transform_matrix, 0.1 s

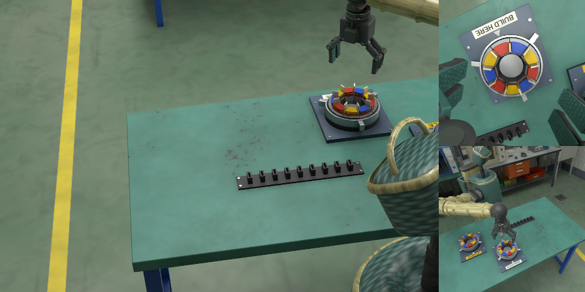R 753 -444 187, 2 -3 -100, -91 -42 0, 112. Base. Camera -492 737 1234, 68 -40 -61, -54 -84 -6
matrix: 0.415 -0.910 0.017 0.753 -0.909 -0.415 -0.031 -0.444 0.035 -0.002 -0.999 0.187; gripper: 0.112
base: 0.000 0.000 0.000

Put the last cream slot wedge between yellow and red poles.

done
